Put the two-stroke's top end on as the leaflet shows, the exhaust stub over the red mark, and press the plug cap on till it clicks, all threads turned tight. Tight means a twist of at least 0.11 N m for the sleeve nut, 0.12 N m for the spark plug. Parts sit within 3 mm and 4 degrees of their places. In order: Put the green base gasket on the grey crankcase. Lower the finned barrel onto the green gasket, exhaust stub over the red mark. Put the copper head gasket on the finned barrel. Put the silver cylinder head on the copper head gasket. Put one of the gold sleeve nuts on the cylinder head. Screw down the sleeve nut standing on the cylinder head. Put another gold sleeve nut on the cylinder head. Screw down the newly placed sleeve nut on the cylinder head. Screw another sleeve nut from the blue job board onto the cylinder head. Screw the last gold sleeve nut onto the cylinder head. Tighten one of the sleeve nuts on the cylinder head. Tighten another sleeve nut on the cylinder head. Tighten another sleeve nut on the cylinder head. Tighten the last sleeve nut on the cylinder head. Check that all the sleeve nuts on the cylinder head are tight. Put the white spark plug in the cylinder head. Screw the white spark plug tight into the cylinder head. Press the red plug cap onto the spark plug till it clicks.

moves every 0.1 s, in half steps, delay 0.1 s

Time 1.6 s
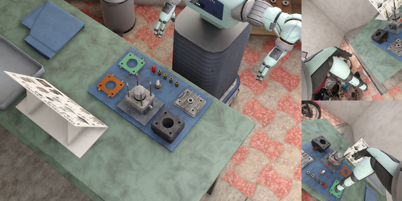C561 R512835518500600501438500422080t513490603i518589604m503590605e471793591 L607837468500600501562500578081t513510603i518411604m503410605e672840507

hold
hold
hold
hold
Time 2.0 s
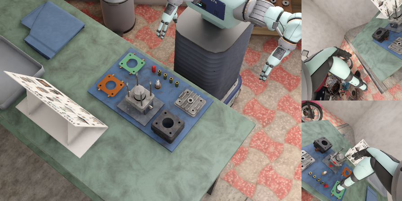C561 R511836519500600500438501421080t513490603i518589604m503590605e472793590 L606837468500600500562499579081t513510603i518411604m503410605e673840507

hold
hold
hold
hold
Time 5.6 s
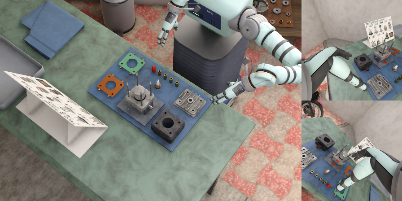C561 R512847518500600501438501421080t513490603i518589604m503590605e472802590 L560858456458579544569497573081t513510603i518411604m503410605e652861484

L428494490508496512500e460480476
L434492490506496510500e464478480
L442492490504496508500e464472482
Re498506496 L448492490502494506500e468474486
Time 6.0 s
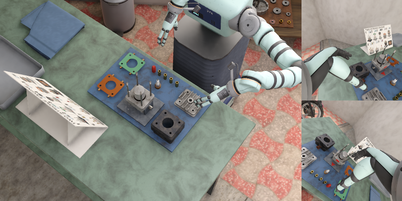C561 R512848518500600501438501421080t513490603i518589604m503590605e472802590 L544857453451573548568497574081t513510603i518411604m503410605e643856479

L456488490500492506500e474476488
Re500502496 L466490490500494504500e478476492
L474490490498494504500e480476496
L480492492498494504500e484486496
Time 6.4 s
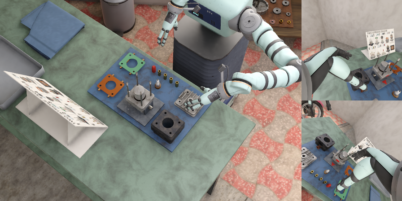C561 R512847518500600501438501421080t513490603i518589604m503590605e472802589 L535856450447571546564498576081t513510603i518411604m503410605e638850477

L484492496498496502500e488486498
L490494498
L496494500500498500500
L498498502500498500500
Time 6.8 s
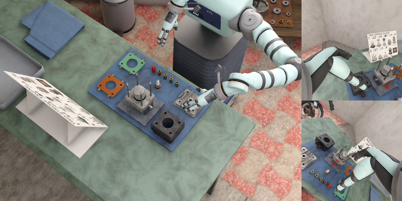C561 R512847518500600501438501421080t513490603i518589604m503590605e472802589 L532855448445571544562499578081t513510603i518411604m503410605e635846476

L500496504
hold
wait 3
L500494506
hold
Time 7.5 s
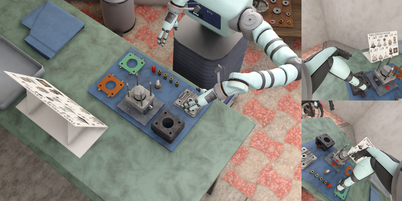C561 R512847518500600501438501421080t513490603i518589604m503590605e472802589 L532855448445571544562500578081t513510603i518411604m503410605e635846476

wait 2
Rm500499500
Ri498500500m500484499
Ri496500500m500463488
Ri496500500m501453468
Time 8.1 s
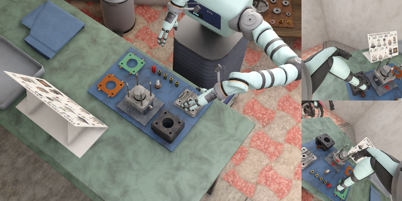C561 R512847518500600501438501421080t513490603i517589604m503580605e472802589 L532854448445571544562500578081t513510603i518411604m503410605e635846476

Ri497500500m502464463
Rm501484473
Rm501496488
Rm500499494
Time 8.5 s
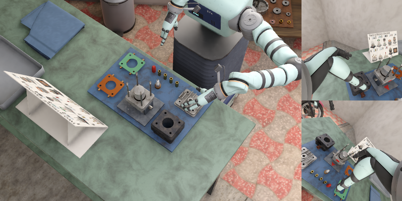C561 R512847518500600501438501421061t513490603i513589604m505537569e472802589 L532854448445571544562500578081t513510603i518411604m503410605e635846476

Rm500500496
R494506506t500506501i500495501m500500497
R484520508t500509500i500490498
R468540510t500512495i500487493
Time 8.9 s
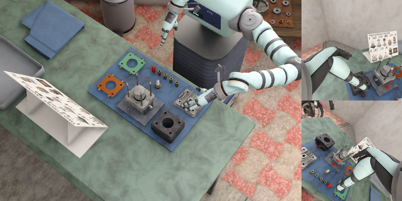C561 R511848518500600501438501421059t513491604i513587604m505537563e472802590 L532854448445571544562500578081t513510603i518411604m503410605e635846476

R454558514t500513488i500487486 L498496504
R444574518t500511487i500489489
R440582520t500511491i500490494
R440582520t501511496i501492499
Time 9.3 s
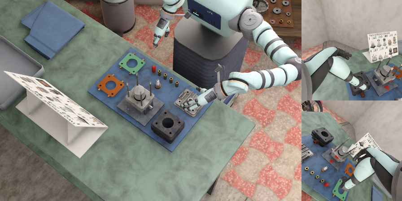C561 R500864521500600501438501421031t513508593i513568592m505537562e460811593 L532854448445571544562500578081t513510603i518411604m503410605e635846476

R440582518t500503499i500498499
R440582518t500509498i501491497m500500498
R438582520498500500500t500502500i500498500m501500500
R438584520m500500501
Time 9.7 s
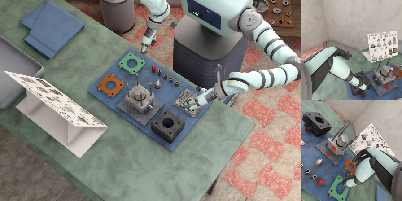C561 R488880524500600501438501421021t513516591i514562591m505537562e453819597 L532854448445571544562500578081t513510603i518411604m503410605e635846476

R440584520t500498500i500501501m500500501
R440582518t500504498i501494498m500500499
R440580518t500501500i500501500m499500500
R444574516m500500501
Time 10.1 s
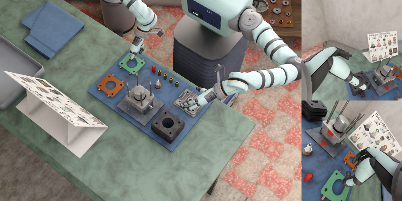C561 R473902528501600500438500421015t513519590i514557590m505537562e444834604 L532854448445571544562500578081t513510603i518411604m503410605e635846476

R454564514t500498501m500500501
R466548512
R478528508
R488514506
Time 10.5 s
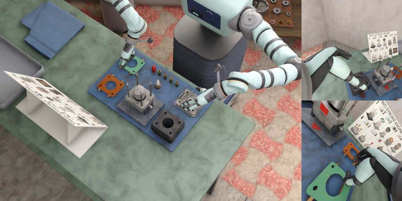C561 R464915531501600500438500421018t513518591i514561591m505537563e441840607 L531854449445571544562500578081t513510603i518411604m503410605e635846476

hold
hold
hold
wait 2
R502494502
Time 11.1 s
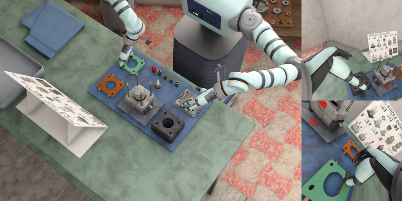C561 R462917531500600500438500421018t513518591i514561591m505537563e441841608 L532854449445571544562500578081t513510603i518411604m503410605e635846476

hold
hold
R500498502
R500512504
R500528504500502502500
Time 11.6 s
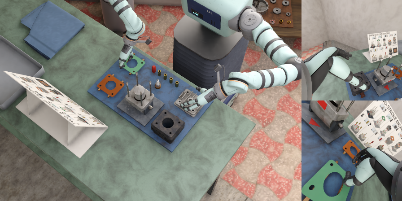C561 R463917531500600500438500421018t513518591i514561591m505537563e441841608 L532854449445571544562500578081t513510603i518411604m503410605e635846476

R500538504
R500542502
R500534502
R500522504
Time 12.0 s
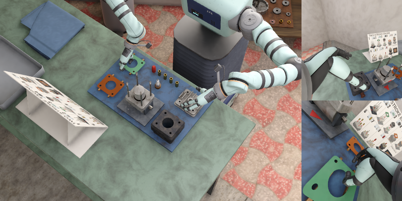C561 R462925531499600500437500422018t513518591i514561591m505537563e440846605 L532854448445571544562500578081t513510603i518411604m503410605e635846476

R502510504
hold
R500498502
hold
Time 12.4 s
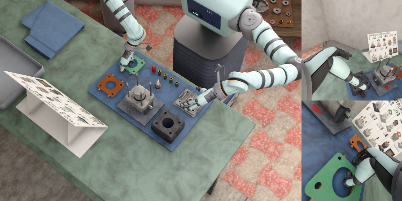C561 R462928532499600500438500422018t513518591i514561591m505537563e440848604 L532854449445571544562500578081t513510603i518411604m503410605e635846476

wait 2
Rt501505500i500495500
hold
Ri501495500
Ri501495500
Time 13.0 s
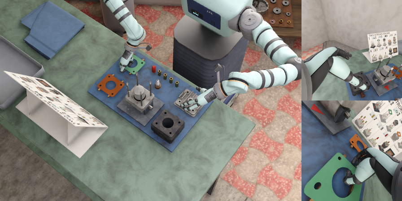C561 R462928531499600500438500422012t514522591i514557591m505537563e440848604 L532854449445571544562500578081t513510603i518411604m503410605e635846476

Rt500501500i500495500
Rt500502500i500495500
Rt500503500i500495500
Rt501503500i501495500
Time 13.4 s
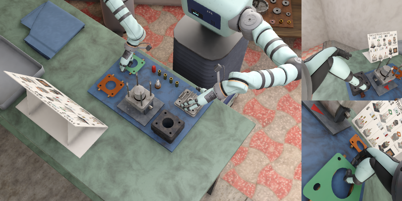C561 R462928531499600500438500422006t514525591i515551592m505537563e440848604 L532854449445571544562500578081t513510603i518411604m503410605e635846476

Rt500501499i500498499m500500499
Rt501502498i501497498m500500498
Rt501504498i501495498m500500497
hold
Ri500496499m500500498
Rt500504499
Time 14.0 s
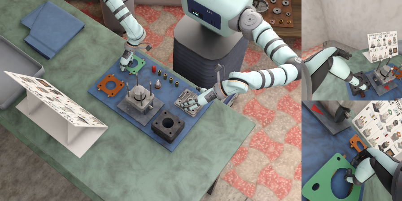C561 R462928531499600500438500422005t515525590i515550592m505537560e440848604 L532854449445571544562500578081t513510603i518411604m503410605e635846476

hold
Lm500501500
Li498500500m500513500
Li497500500m500540488
Li496500500m501546471
Li497500500m502535461
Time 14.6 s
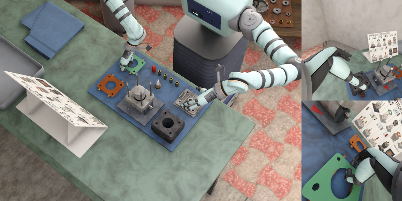C561 R462928531499600500438500422005t514525590i515550592m505537559e440848604 L532854449445571544562500578073t513510603i516411604m503438600e635846476

Lm502516469
Li499500500m501505484
hold
hold
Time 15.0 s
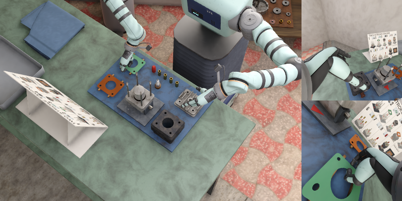C561 R462928531499600500438500422005t514525590i515550592m505537559e440848604 L532854449445571544562500578061t513511603i513411604m505463564e635846476

R500482502 L492506506502500504500t500495501i500505501
R500462502 L480520510504500506500t500489501i500511501
R500436496e506460512 L464536516508500510500t500487501i500511501
R498412490e512448514 L452548520510500514500t500487500i500512500
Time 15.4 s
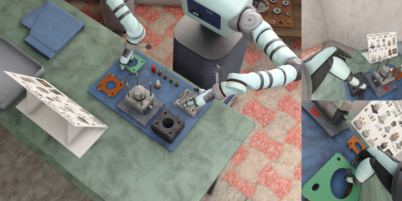C561 R462924531500600500438500422005t514525591i515550592m505537559e440846605 L529857449443569545562500578053t513505604i513417605m505464563e635848476

R498398486 L444558522512500516500t500489500i500513500
R498392482 L442562524512500516500t500488500i500512500
R496392482 L448554522510500514500t500487500i500512500
R496392482 L458542518508500512500t500489500i500512500
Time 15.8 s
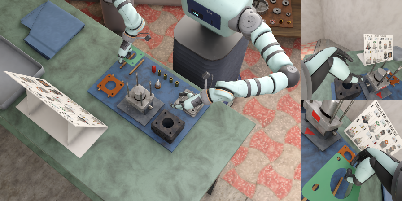C561 R462900527499600500438499422005t514525591i515550592m505537559e444832610 L515871454435556551562500578027t513489605i513434605m505464563e628858472

R498392480 L472528514506498510500t500492500i500505500
R498394474 L484516510504498506500t500498500i500505500e486510496
R500402458 L494506506502500502500t500497500
R502416440500500500500 Lt500497499i500505499
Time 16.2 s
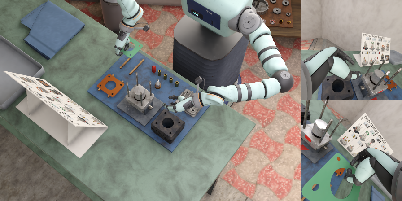C561 R461877521500600500438500422005t514525591i515550592m505537559e448823608 L509877457432550553562500579014t513480605i513443605m505464563e625860471

R504444420 Lt500488497i501512497m500500498
R507470402 Lt500498500i500502500m500500499
R509490396 Lt501493498i501506498m500500499
R511502398498498500500 L500496502t500504501i499494501m500500501
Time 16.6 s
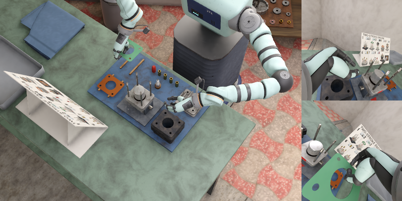C561 R462867505500600501438501422005t514525591i515550592m505537559e453820595 L509877457432550554562500579003t513473603i514451604m505464561e625861471

R508506412
R506504428
R504502450
R502502470
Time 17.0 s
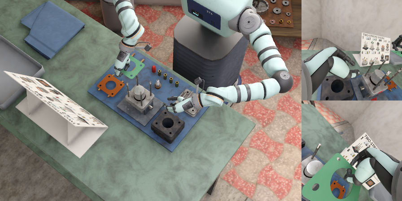C561 R464868483501600501438501421005t514525591i515550592m505537559e462824574 L509877456432550554562500579009t513476604i513446605m505464562e625860471

R500502488
hold
hold
hold
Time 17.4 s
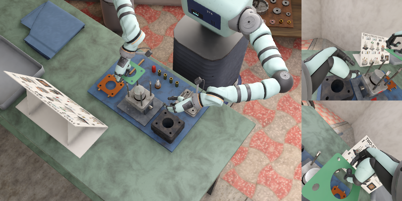C561 R464868480500600500438500421005t514525591i515550592m505537559e463825573 L509877456432550554562500578010t513477604i513445605m505464562e625860471

hold
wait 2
R498496506
hold
hold
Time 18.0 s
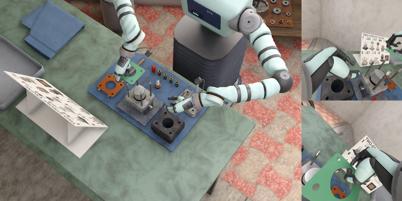C561 R464868480500600500438500421005t514525591i515550592m505537559e462825573 L510877456432550554562500579010t513477604i513445605m505464562e625860471

hold
Le494518498
Le488546496
Le486570498
R500498502 Le480580502
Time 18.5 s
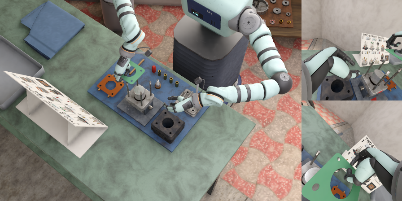C561 R464868480500600500438500421005t514525591i515550592m505537559e462825573 L509877457432550554562500578010t513477604i513445605m505464562e625865470

Le472584506
Le464584508
Le454588514
Le444588520
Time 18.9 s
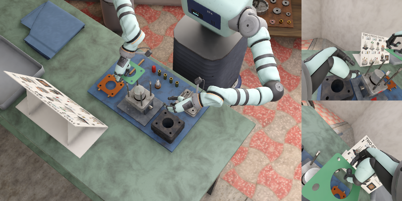C561 R464868480500600500438500421005t514525591i515550592m505537559e462825573 L510877457432550554562500578010t513477604i513445605m505464562e618887473

Le436582526
Le428576530
L500496504e428562532
Le452534522
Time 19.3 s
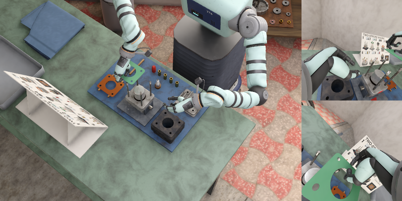C561 R464868480500600500438500421005t514525591i515550592m505537559e462825573 L510877456432550554562500578010t513477604i513445605m505464562e604904479

L498496504
hold
hold
hold
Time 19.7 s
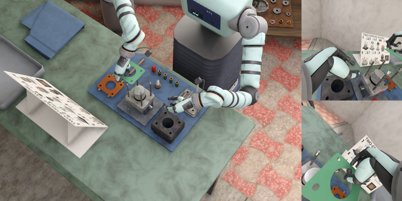C561 R464868480500600500438500421005t514525591i515550592m505537559e462825573 L509877456432550554562500578010t513477604i513445605m505464562e602905480

R510500496t501503499i501496498 L494504508
R520504488 L486512514
R534510476502502500500 L478524522
R542516470 L470532528
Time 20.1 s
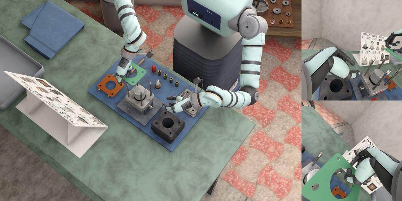C561 R467869478500600500438500421005t515525591i515549592m505537559e466825569 L507879458432550554562500578010t513477604i513445605m505464562e600907481

R534524476 L470532528
R520528488 L474526524
R508526498 L480518520
R502522502 L486510516
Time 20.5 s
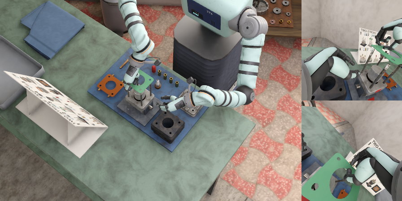C561 R473875473500600501438501422005t515525591i515549592m505537559e469828564 L501887463432550554562500578010t513477604i513445605m505464562e597911485

R500514504 L494504508
R500510504
hold
hold
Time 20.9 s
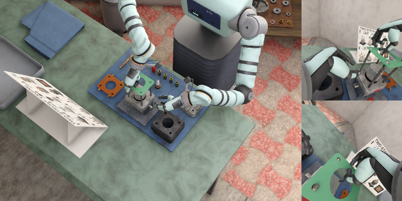C561 R473879473500600501438501422005t515525591i515549592m505537559e468829564 L500888464432550554562500578010t513477604i513445605m505464562e597912485

hold
R500508502 L492504510
R500518502 L484516516e482516516
R500524504 L474528522
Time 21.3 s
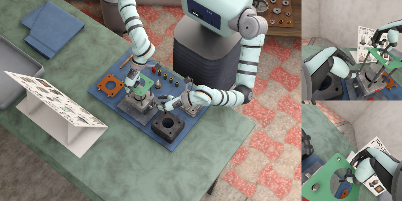C561 R473881473500600501438501422005t515525591i515549592m505537559e468831563 L499889465432550554562500578010t513477604i513445605m505464562e595914487

R500524504 L466534530
R500524504 L464526532
R502526504 L468514530
R502526502 L476504522
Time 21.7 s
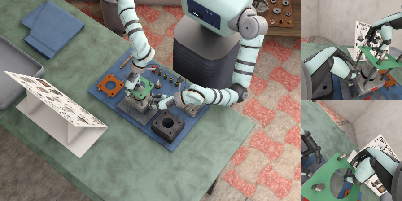C561 R473886473500600501438501422005t515525591i515549592m505537559e467833563 L492896470432550554562500578010t513477604i513445605m505464562e592917491

R500526502 L484498516
R500522504 L492496510
R502516504
R502508502
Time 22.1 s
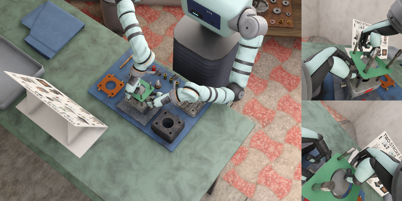C561 R473892473500600501438501422005t515525591i515549592m505537559e466836562 L488897474432550554562500578010t513477604i513445605m505464562e589917492

hold
hold
hold
hold
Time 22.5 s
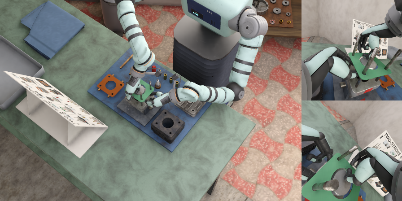C561 R473893473500600501438501422005t515525591i515550592m505537559e466836562 L488897474432550554562500578010t513477604i513445605m505464562e589917492

hold
L500498500
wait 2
L502496500
hold
R500498502
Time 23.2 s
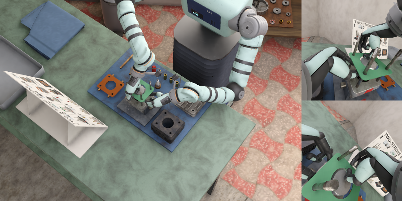C561 R473893473500600501438501422005t515525591i515550592m505537559e466836562 L488897473432550554562500578010t513477604i513445605m505464562e589917492

hold
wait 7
Rt500502500i500498499
Rt500499500i500501500
hold
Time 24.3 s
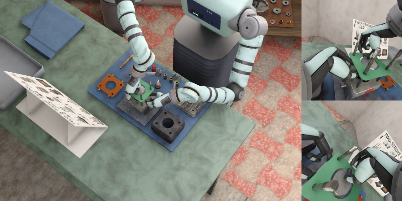C561 R473893473500600501438501422005t515525591i515550592m505537559e466836562 L488897473432550554562500578010t513477604i513445605m505464562e589917492

Rt500498500i500502500
Rt500497500i500503500
Rt500495500i500504500
Rt499492501i499508500m500500501
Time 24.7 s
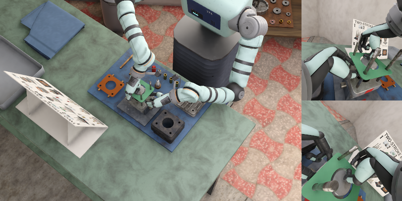C561 R473893473500600501438501422008t515523590i515552592m505537559e466836562 L488897473432550554562500578010t513477604i513445605m505464562e589917492

Rt499492501m500500502
Rt499493501m500500503
hold
hold
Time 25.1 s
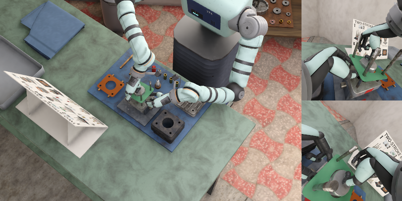C561 R473893473500600501438501422019t514516590i514559592m505536561e466836562 L488897473432550554562500578010t513477604i513445605m505464562e589917492

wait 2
Rt500500501
R502488502
R502474502
R500454502t500503500 L500502502
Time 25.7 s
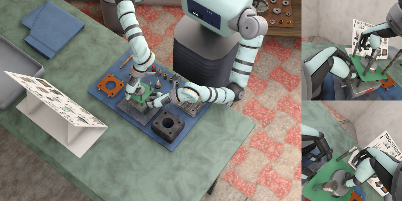C561 R473892473500600501438501422021t513515591i514560592m505537562e466835562 L488897473432550554562500578010t513477604i513445605m505464562e589917492

R500440504t500504499 L502510502
R502434504 L504514502
R502430502 L502514502
R504428504498502498500 L502514500
